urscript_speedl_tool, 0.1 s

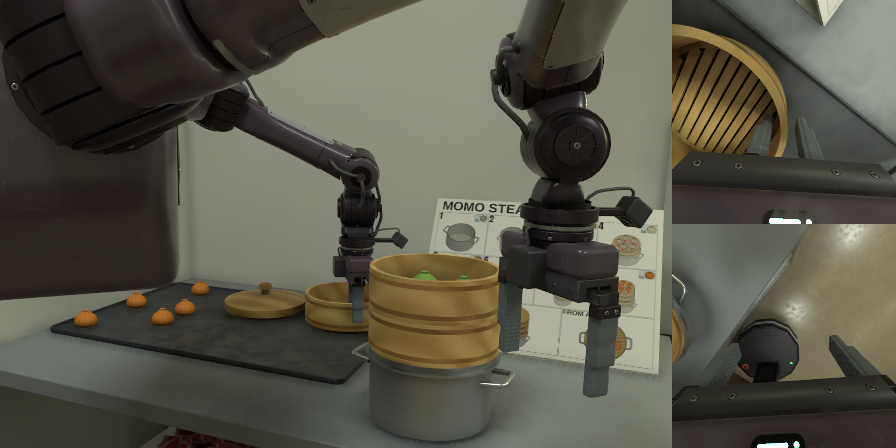R 211 217 574, 0 100 0, 38 0 -93, 110. L 43 351 1159, 0 100 0, 15 0 -99, 28. Base. Camera 400, 0 15 99, 100 -1 0

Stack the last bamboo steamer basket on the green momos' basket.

speedl(in_tool([0.000, 0.000, 0.000, 0.00, 0.00, 0.00]), a=5) # right
rq_move(0) # right
speedl(in_tool([-0.004, -0.001, 0.000, 0.00, 0.00, 0.00]), a=5) # left
rq_move(255) # left
set_base([0.000, 0.000, 0.00])
